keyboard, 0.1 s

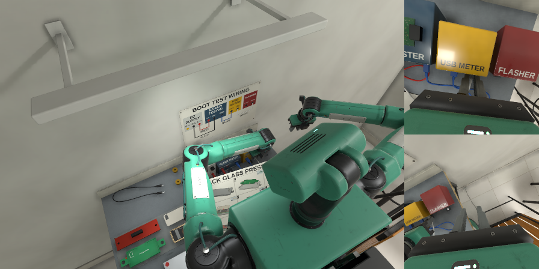R 428 926 791, -5 97 26, 98 0 18, 25. L 232 1058 713, -8 98 16, 90 0 44, 11. Base. Camera 1108, -4 77 64, 100 5 0

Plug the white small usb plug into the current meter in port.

L> z12
